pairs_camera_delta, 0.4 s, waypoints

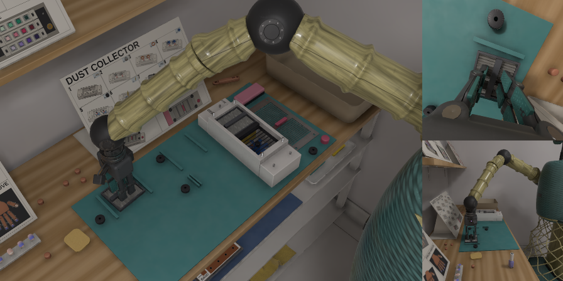R -249 132 1324, 0 65 76, -73 -52 45, 29. Base. Camera 1124, 0 -65 -76

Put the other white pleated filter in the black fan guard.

position x=+0 y=+0 z=-1 rotation rx=+0.1 ry=+0.5 rz=+0.6 grip=-29 | base forward=+0 left=+0 turn_left=+0.0
